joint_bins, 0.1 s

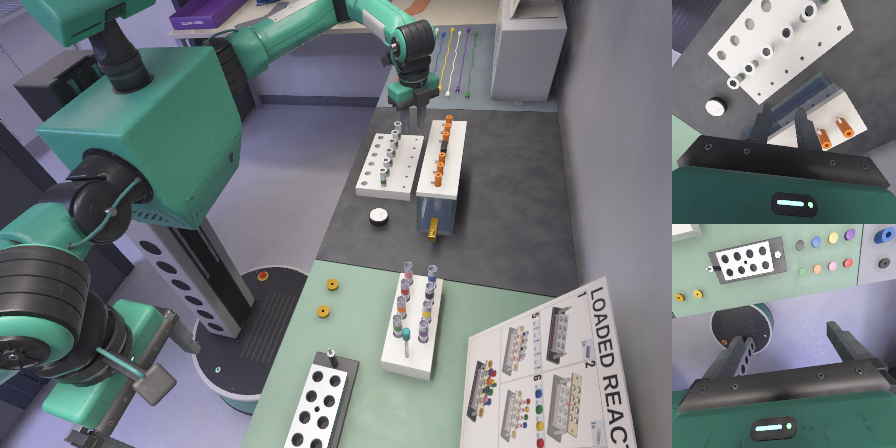R joints 11 95 18 119 -71 112 -147, 381 -480 321, 0 0 -100, 0 -100 0, 110. L joints 100 54 -95 109 -84 91 5, 552 270 179, 0 0 -100, 76 65 0, 31. Torso joints 630. Base. Camera 680 -546 748, -30 61 -74, 95 28 -15

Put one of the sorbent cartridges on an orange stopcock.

128 128 128 128 128 128 128 255 125 140 128 133 125 127 98 71 128 128 128 128
